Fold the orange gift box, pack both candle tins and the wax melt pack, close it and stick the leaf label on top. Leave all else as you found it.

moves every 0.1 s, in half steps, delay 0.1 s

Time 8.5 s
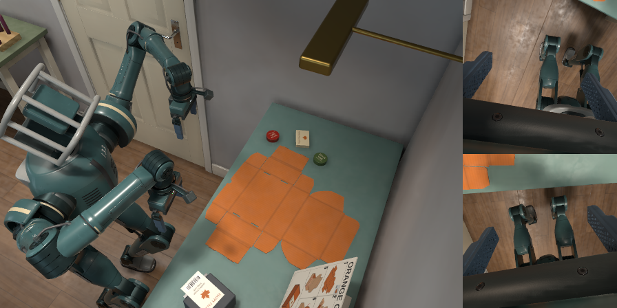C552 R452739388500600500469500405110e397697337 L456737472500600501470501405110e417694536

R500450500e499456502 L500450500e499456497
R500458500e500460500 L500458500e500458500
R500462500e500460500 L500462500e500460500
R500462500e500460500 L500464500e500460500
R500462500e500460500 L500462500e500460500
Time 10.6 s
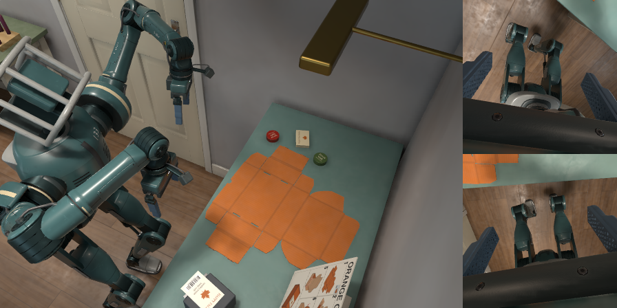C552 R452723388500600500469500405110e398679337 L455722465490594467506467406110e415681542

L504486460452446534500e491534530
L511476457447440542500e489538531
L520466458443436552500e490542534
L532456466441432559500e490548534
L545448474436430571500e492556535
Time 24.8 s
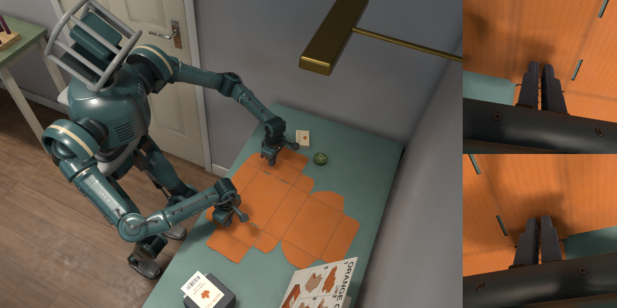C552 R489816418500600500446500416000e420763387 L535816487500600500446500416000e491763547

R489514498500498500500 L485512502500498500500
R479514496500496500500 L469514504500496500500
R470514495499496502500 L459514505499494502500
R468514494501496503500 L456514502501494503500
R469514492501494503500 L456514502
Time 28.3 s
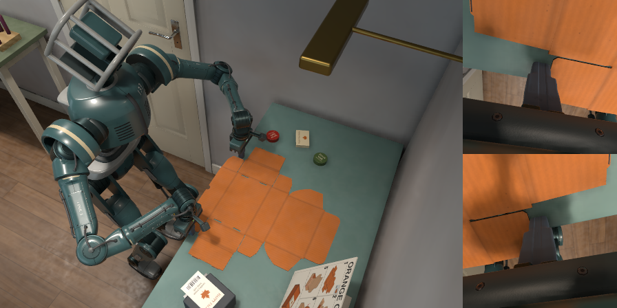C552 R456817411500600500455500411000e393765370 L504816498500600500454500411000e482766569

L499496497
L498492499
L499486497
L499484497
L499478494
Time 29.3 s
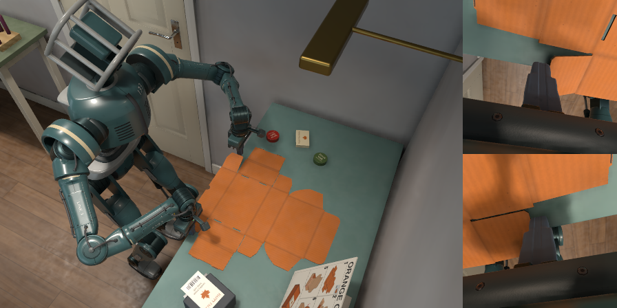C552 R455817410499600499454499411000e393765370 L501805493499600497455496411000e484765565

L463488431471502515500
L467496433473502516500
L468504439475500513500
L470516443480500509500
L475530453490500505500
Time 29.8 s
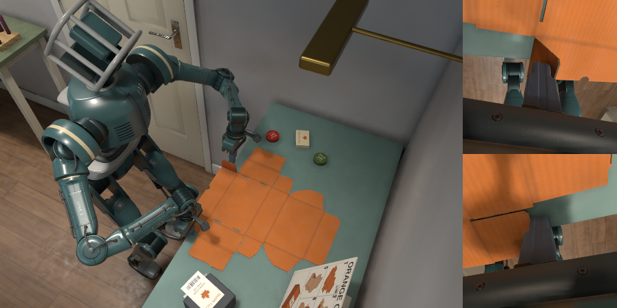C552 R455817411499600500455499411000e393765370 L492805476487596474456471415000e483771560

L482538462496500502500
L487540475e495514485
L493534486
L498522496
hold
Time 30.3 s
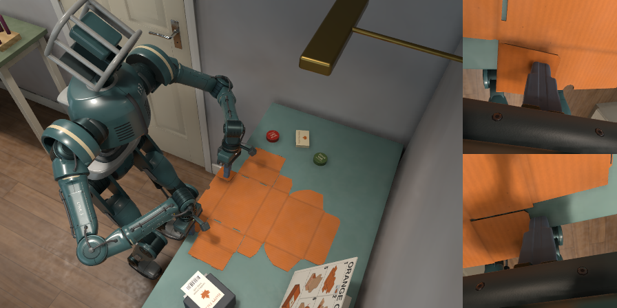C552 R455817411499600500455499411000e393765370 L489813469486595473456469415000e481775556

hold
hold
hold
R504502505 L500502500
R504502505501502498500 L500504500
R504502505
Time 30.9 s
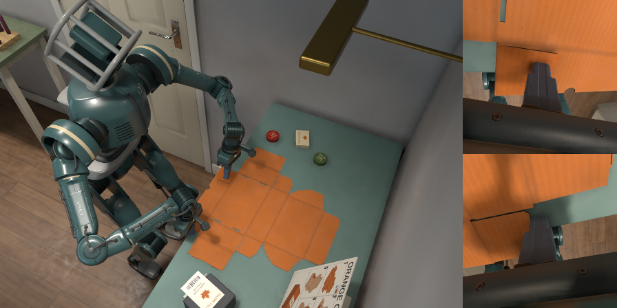C552 R456817411500600500454499411000e393765370 L489814470486595473456469415000e481775556

R504500505 L500504500
R504496505
R502492504
R502486504
R504482505
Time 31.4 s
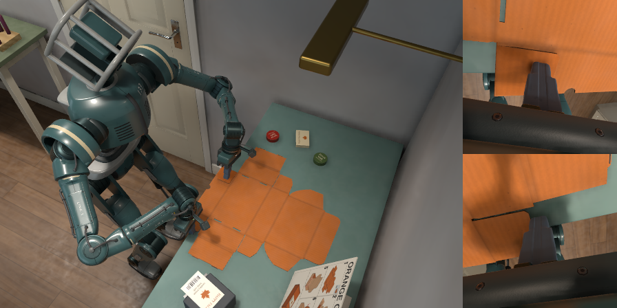C552 R456815411500600500454500411000e394765370 L489814470486595473456470415000e481775556

R505476508
R507470512
R510464521
R516462531506498499500
R525466547514498493500
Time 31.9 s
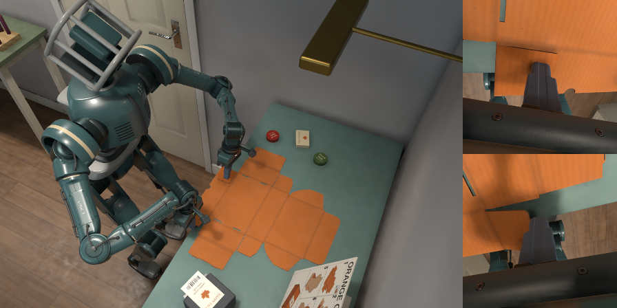C552 R457807414500600500454500411000e398763370 L489814470487595473456470415000e481774556

R530474560525500487500
R534486569529500485500
R535494568528500487500e512516515
R534504562525500487500
R531518555521500490500 L499504497
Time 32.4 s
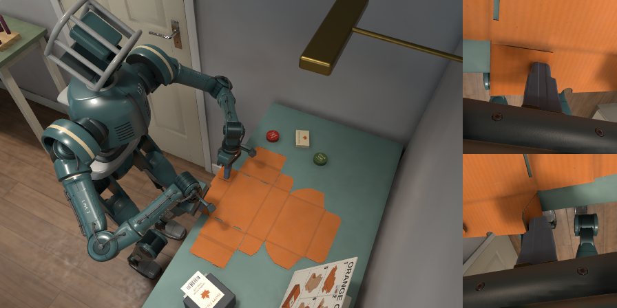C552 R467805432513596524456527415000e401766374 L489814470486595473456470415000e481775556

R523530546
R518538535504500498500
R512540522
R507536512
R504524505
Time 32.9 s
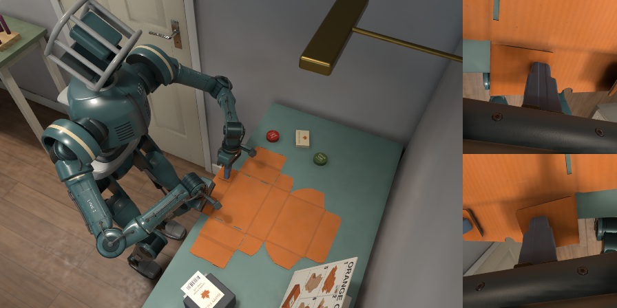C552 R470814440514595528456531416000e403772379 L489814470486595473456470415000e481775556

hold
R500500500
hold
hold
R499496497 L500498500
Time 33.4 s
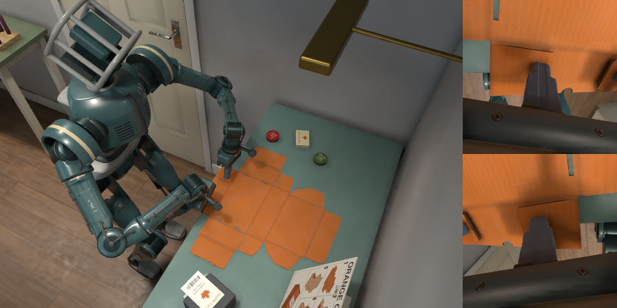C552 R470814440514595527456531416000e403773380 L489814470486595473456470415000e481775556

R490472482495500504500 L507474514504500498500
R482448462490500505500 L518446535510500495500
R472446444483500508500 L530444560517500492500
R469462430479500510500 L542458575521500490500
R485476424479500510500 L559476564519500489500
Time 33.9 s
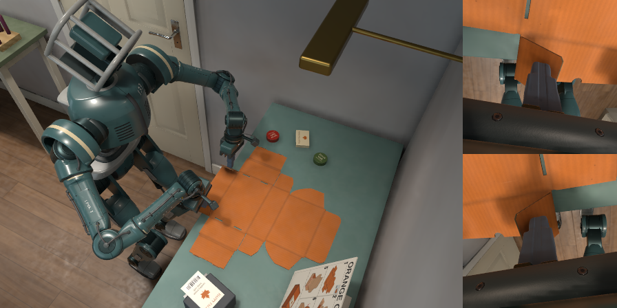C552 R465804428509598516454518413000e402765374 L495803481492598484455482413000e485767561

R509488420481500507500 L573488545516500489500
R541500422486500503500 L589500517513500491500
R566508423490500501500 L601508494507500493500
R576512425491500499500 L606512483504500491500
R576512425492500497500e536478511 L607512481504500491500
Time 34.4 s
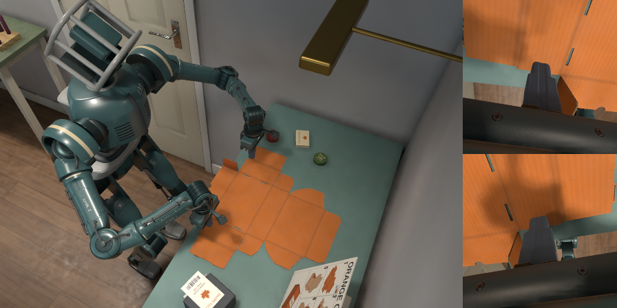C552 R479804405506600504454506411000e406760373 L523803485501600493454494411000e489763555

R577510428491500496500 L606512480504500491500
R575512427491500496500 L606514480503500492500
R571516429492500497500 L600516481503500492500
R564524437492500497500 L589522483503500492500
R541542458 L559540490
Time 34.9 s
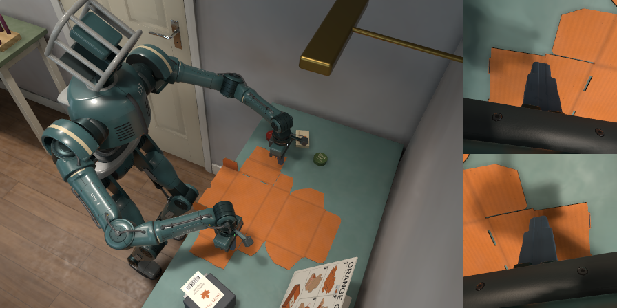C552 R496807388507600498454501411000e418755379 L547807481506600496454499411000e494758538

R517556480497500498500 L527556498500500496500
R503548495 L507550500
R500530500 L503530499
R502514501 L500514500
hold
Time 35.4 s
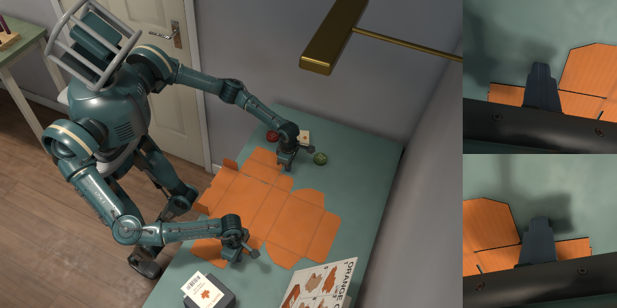C552 R498817385508600496454500411000e419758382 L551816481508600496454500411000e493761535

hold
R503504507 L497506493
R506504513 L495504490
R510502518 L493504486
R510502518 L494502484
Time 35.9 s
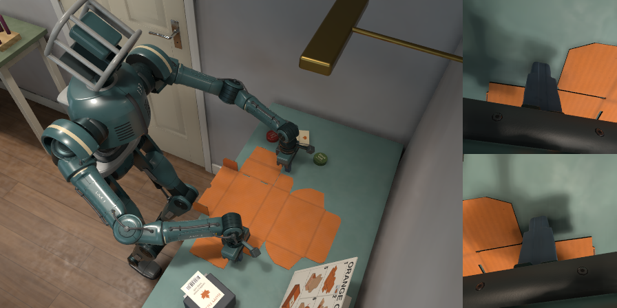C552 R499817387508600496454500411000e420758383 L550816480508600497454501411000e493761534

R508502517 L492502483
R506502513 L494502484
R503502509 L494502487
R505502508 L494502487
hold
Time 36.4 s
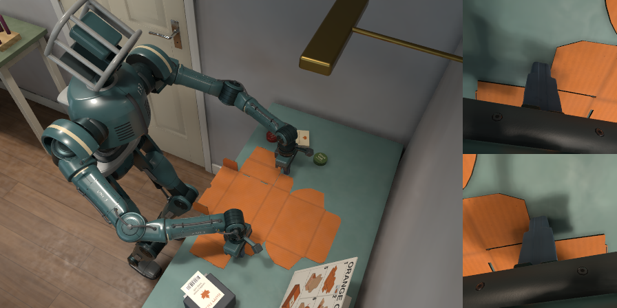C552 R500817390508600496454500411000e421758384 L549816477508600497454501411000e493761532

hold
L498498496
L498492496
L498486496
L499482494
L498476492
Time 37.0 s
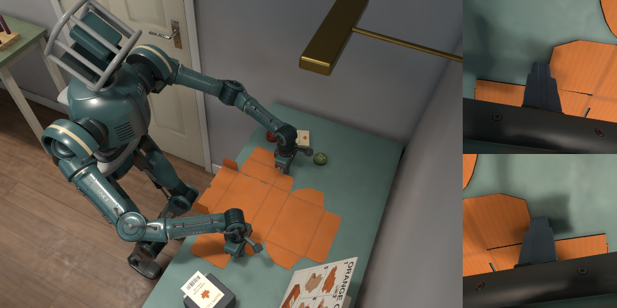C552 R500817390508600496454500411000e422758385 L548814477508600497454501411000e493760533

L496470488e508482503
L491466480497500501500e507484500
L485462471494502501500
L477466454486502507500
L468474439477504514500
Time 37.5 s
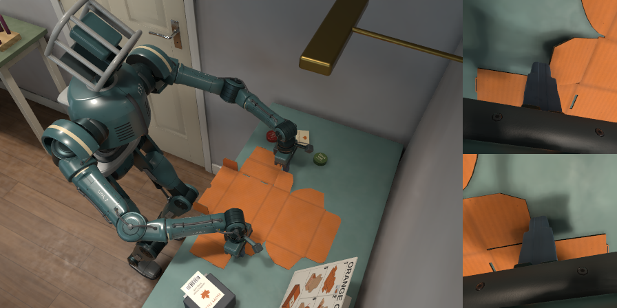C552 R500817390508600496454500411000e422758384 L547805473508600495454499411000e495757532

L463488429473504516500
L467496433471502515500
L468506439475502513500
L470518443480502509500
L476528452490502505500
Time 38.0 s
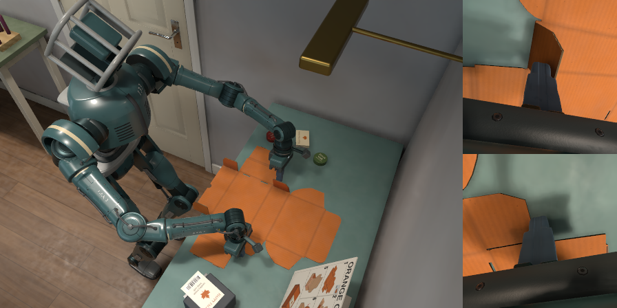C552 R500817390508600496454500411000e422758384 L537805454495595470454471416000e492761527

L480536464
L487540475
L494536487
L498522496
L500508500
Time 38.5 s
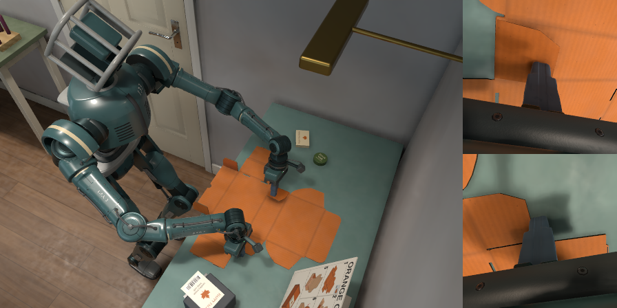C552 R500817390508600496454500411000e422758385 L534813448493595469454470417000e490765522

hold
hold
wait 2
L502502501
hold
L502502501
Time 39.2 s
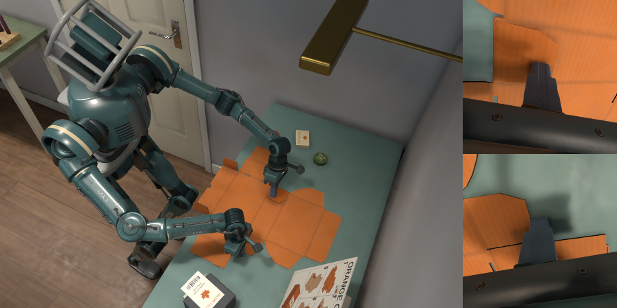C552 R500817390508600496454500411000e422758385 L534813448493595469454470417000e490765522

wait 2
R502502504 L502504501
R506502506 L502506501
hold
R504500505500498500500 L500506500499500502500
R504496505
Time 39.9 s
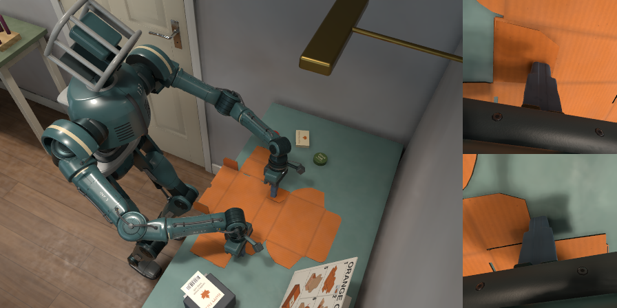C552 R501817390508600496454500411000e422758385 L534814448493595469454470417000e490765522

R504492505
R504486505e500488496
R504482505
R505476508
R505472510
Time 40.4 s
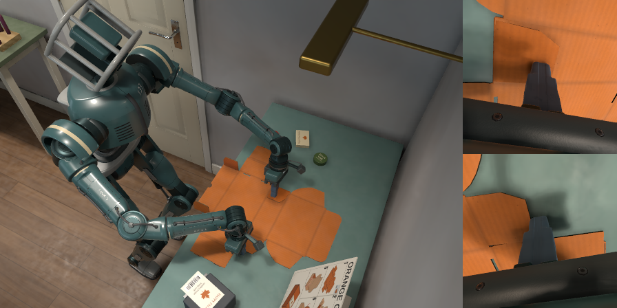C552 R501813391507600495455499411000e423756384 L534814449493595469454469417000e490765523

R511464519503500499500
R516460531506500499500
R524466548514498493500
R530476560522496488500
R534488569529496485500
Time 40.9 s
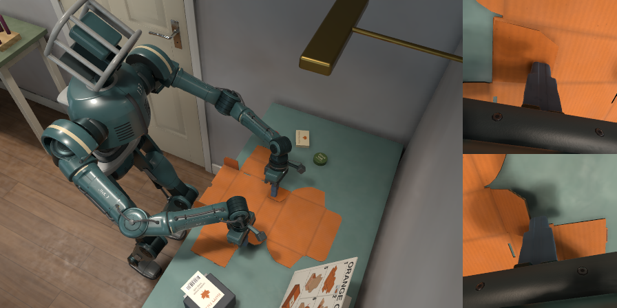C552 R505804397511599501455506411000e425754386 L534813449493595469454470417000e490764523

R534494565529498485500 L498506496
R532504561525498487500
R530518557520498491500
R524530548510498495500
R518538538504500498500
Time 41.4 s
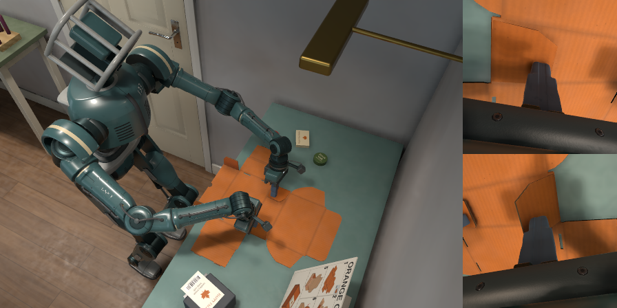C552 R514807416521595523459530414000e428759392 L534814449493595469454469417000e490764523

R512540522
R507536512
R502522504
R500510500
hold
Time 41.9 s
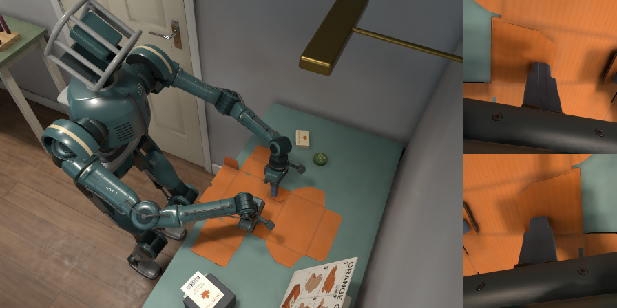C552 R516814419522595524459531414000e429761396 L534814449493595469454469417000e490764522

hold
hold
R498496496 L500500500500500500500
R493472481495500504500e497480482 L506474516505500496500
R483448463490500505500 L518448538510498495500
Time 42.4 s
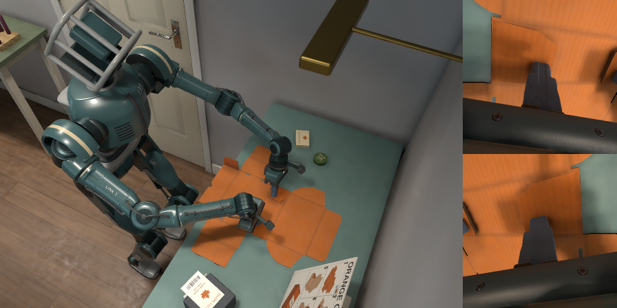C552 R515813418521595523459530414000e429760395 L534813449493595469454470417000e491764524

R472444444483502508500 L531444563515498491500
R463458431477502509500 L539456577521498490500
R462472437473494504500 L535470572521500490500e516470531
R462480452472484496500 L527476555515502491500
R463488472470474488500 L514484530508506495500
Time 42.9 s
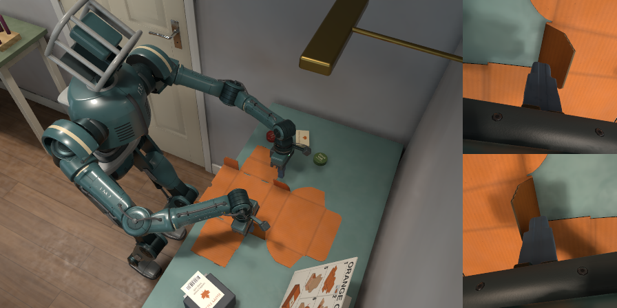C552 R505801402517598502462508408000e423754384 L543800467503599486453489413000e495757532

R466494490469466482500 L502488511504508498510
R466496497469464478500 L498490503503508499508
R468494498467462477500 L498490503500508500508
R467494500467462477500e450496463 L499490502500508500500
R467494503469462478500 L499490502501508498504
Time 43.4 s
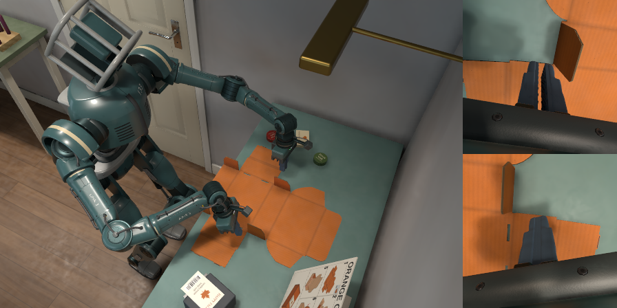C552 R496800401539590482494483402000e409755373 L543797469503599487446491416008e495755533

R468492501469462478500 L497490501501510498500
R467492500467464477500 L498490503501510498503
R466492502467464477500 L498488503501508498500
R465494506469464478500 L497490501501510498504
R464496508471464479500 L498492499503516499500
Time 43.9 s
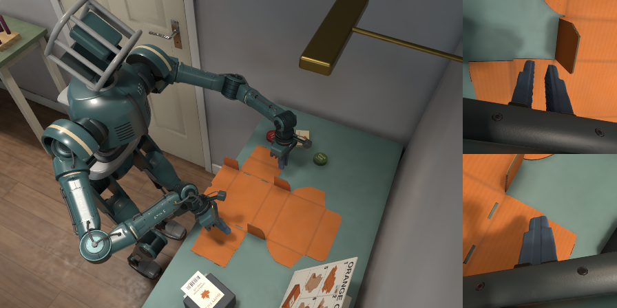C552 R488798401562575476519457412000e394755365 L543794470503599488440492421018e496754534

R459498512472466480500 L497494498503522499506
R456502517474470481500 L496496495502528497500
R454506520476472482510 L496498495502534497510
R452510524478474486507e452500490 L497502491505540496500
R448512526480476487508 L496504488506546494514
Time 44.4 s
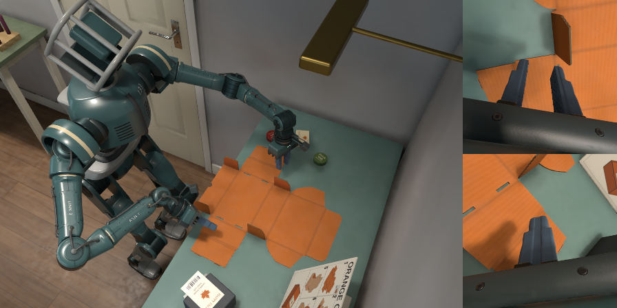C552 R476798406580557482532433433002e379756362 L542793469503599489421496439035e496752532

R446514529481478485500 L496504488506550494500
R443518533481478485505 L496506488506552494517
R443518533481478488500 L497506486506554494500
R445516531481478488503 L497506486504554493518
R445516531483478486500 L497504486504554493500
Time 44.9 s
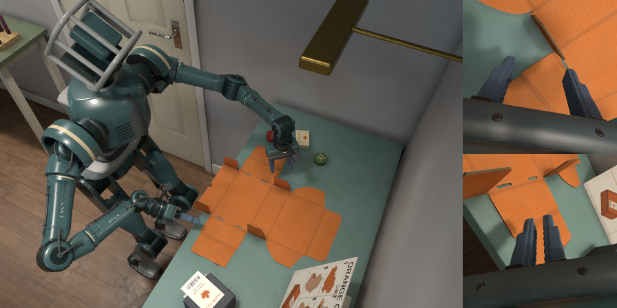C552 R461802414589544491535419454013e366758362 L541795465504600494402503483064e496751529

R443518533483478486503e462500504 L497506486506554494518
R443518533483478486500e466498504 L497506486506554494500
R447516535483478486503e467500503 L496506488506552494518
R460518541483482489500 L496504488505546496500
R482518550485484490505 L498502489502536497514
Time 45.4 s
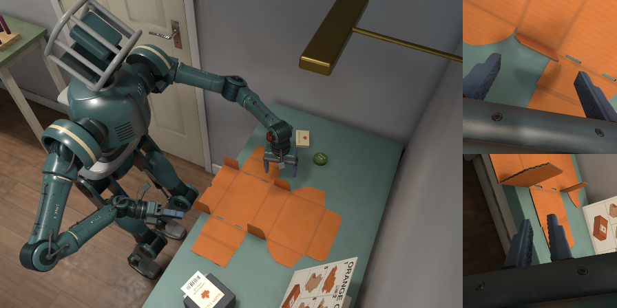C552 R446806424595532504532409474019e357759364 L540796462507600496406508532100e496750526

R516520565491488492500 L499502494502522497500
R544520576494494494507
R561520582497496498500e586576543 L500500500500502500500
R565520584498496499515e590568553
R565520587497496498500e584562561
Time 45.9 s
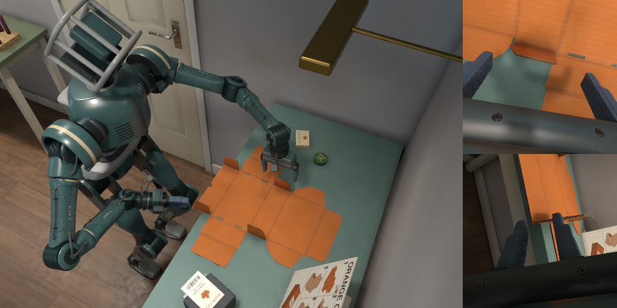C552 R455811443596527509528405484035e375777374 L540797460508600496411509546109e496750525

R560520581e572552563
R537512550498498499500e543530540 L500502500
hold
hold
R498500499
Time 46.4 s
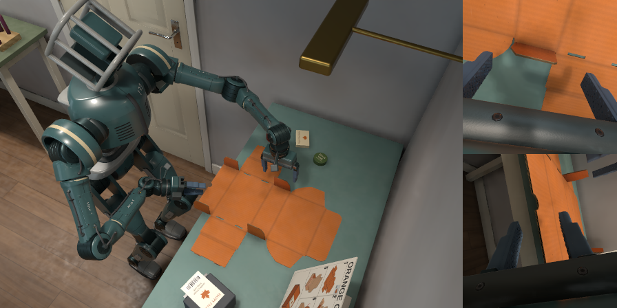C552 R465815456596526510527405486046e385784382 L540797460508600496411509545109e496750525

hold
hold
hold
L498500499
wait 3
R521500501
R539500502
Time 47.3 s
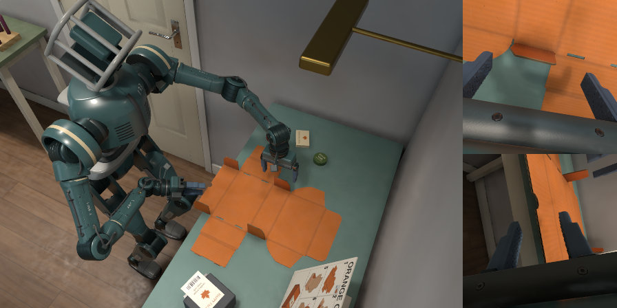C552 R468815456596526511527405486046e386784383 L539797460508600496411509545109e496750525

R547500504
R543500504
R525496502 L500498500
R509492501500500500485
R500492500
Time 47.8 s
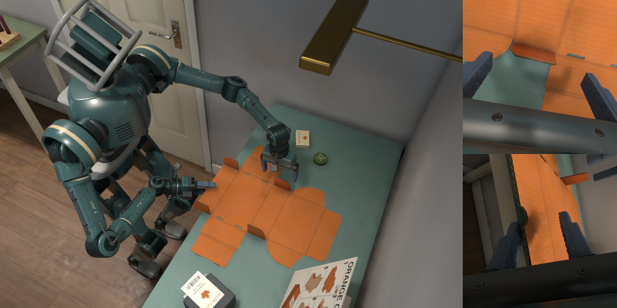C552 R475814457596526511527405486043e391784384 L539797460508600496411509545109e496750525

R498490499500500500472
R498490499
R500492500500500500475
hold
R500498500
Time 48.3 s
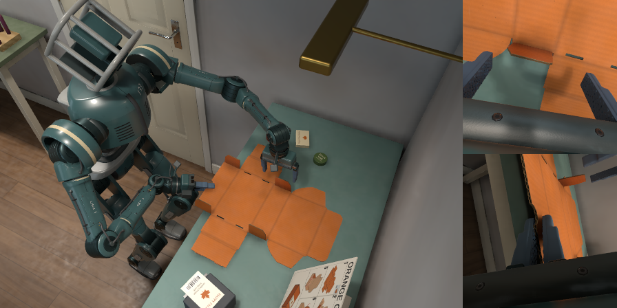C552 R475812457596526511527405486004e391784384 L539796460508600496411509545109e496750525

hold
R500502500501500506500
R504496498508500517500
R507488497516500531500e526470481
R508484495518500538500
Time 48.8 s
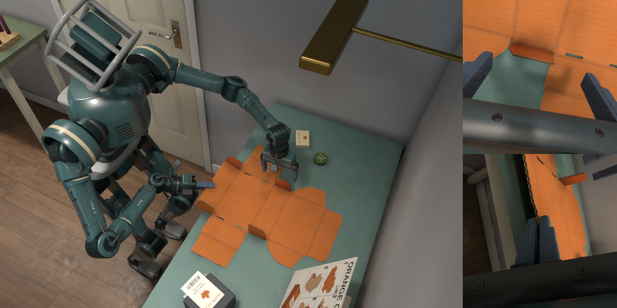C552 R476810456593535512536409481003e393781382 L539796460508600496411509545109e496750525

R509486494520500539500
R509488494520500539500
R509488494519500541500
R508488491519500541500
R508490488520500539500
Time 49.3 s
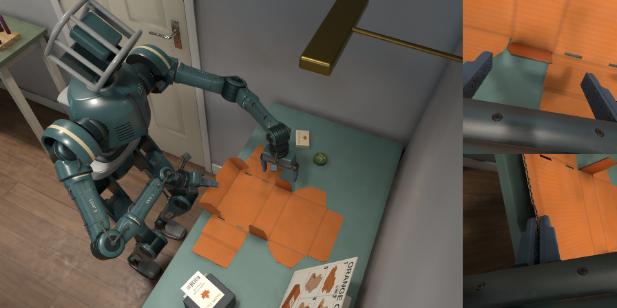C552 R478806455576561521565431467003e401770376 L539797460508600496411509545109e496750525

R509492487518502538500
R510492488518502538500
R511494486520502539500
R510494485520502539500
R510494485520502539500
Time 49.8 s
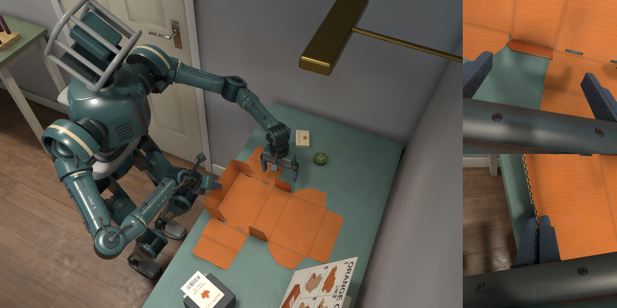C552 R480804451552579534583464458003e407758372 L539797460508600496411509545109e496750525

R510496488520500539500
R512498489518500538500
R511500490517502532500
R506502494510502521500
R500506500
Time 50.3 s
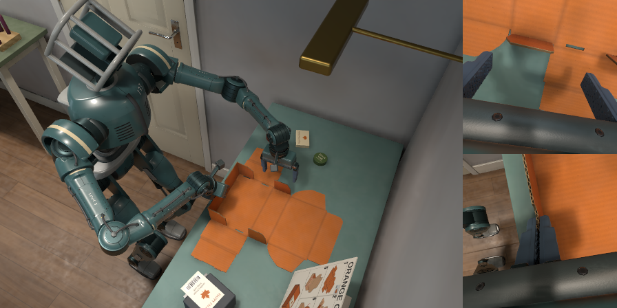C552 R483804448528585546589495455003e411754373 L539797460508600496411509545109e496750525

R499506502
hold
hold
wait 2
R500504500 L500532486
R500508500 L498560473500498500500
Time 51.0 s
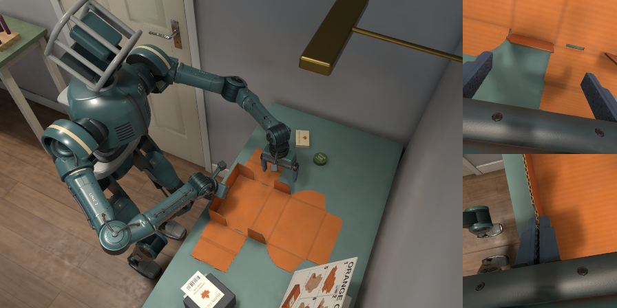C552 R483804448528585546589496455003e411754374 L540799459508600496411509545109e496750524

R500510500 L494562480
R500512500 L492546495
L490526505
L485508509
L486496510
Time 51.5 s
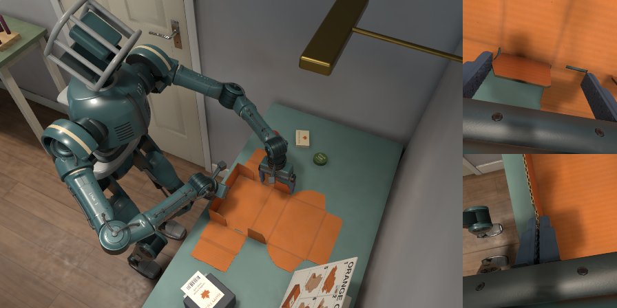C552 R483805448527584546589496455003e411754374 L537809457509600496411509545110e494755523

L486496510501500503500
R501512498 L488494511e505494515
L486492515501500506500
L483490515503500507500
L481490514
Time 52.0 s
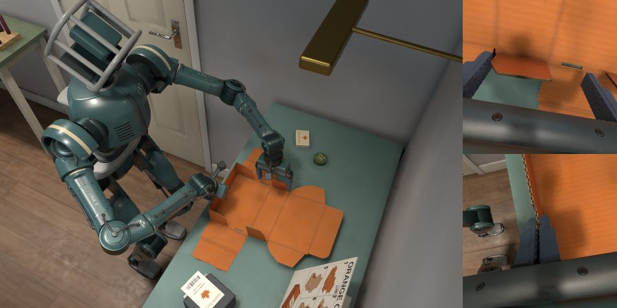C552 R483805448526584547590496456003e411754374 L535806460508600496411509544110e495754528

L479488515505500508500
L476486515
L471484515503502509500
L468484517505502510500
L463488517
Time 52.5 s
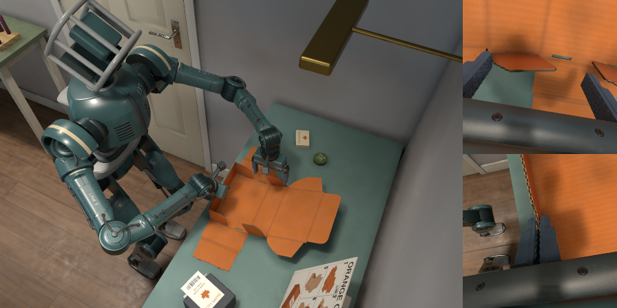C552 R482805448525584548590497457003e411754374 L529801464504600498411504544110e496754532

L463494517505500508500
L475502513505500508500
hold
L492510505
hold
